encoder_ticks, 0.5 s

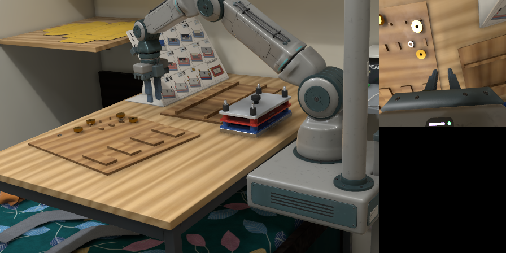R joints -4 48 -19 68 15 66 -4, 691 -71 925, -1 -1 -100, -18 -98 1, 25. Torso joints 481. Base. Camera -539 1342 1461, 58 -75 -33, -80 -59 -7
2004,2597,1835,2823,2214,2801,1998,25,481,0,0,2048

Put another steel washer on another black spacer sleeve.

1995,2809,1859,2424,2221,2974,2092,25,481,0,0,2048
